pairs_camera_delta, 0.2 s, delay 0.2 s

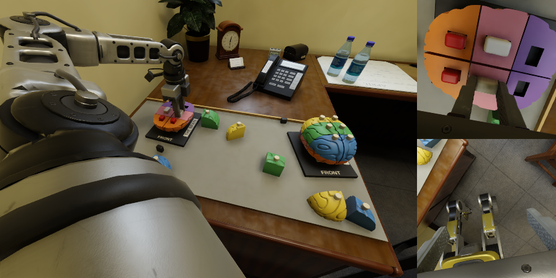R 307 136 45, 0 71 71, 58 57 -58, 110. L -107 -104 659, 1 70 71, 32 -67 66, 29. Base. Head 54 45. Camera 1231, 0 -71 -71

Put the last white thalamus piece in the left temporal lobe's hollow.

L: position x=+0 y=+1 z=+1 grip=+15 | base forward=+0 left=+0 turn_left=+0.0
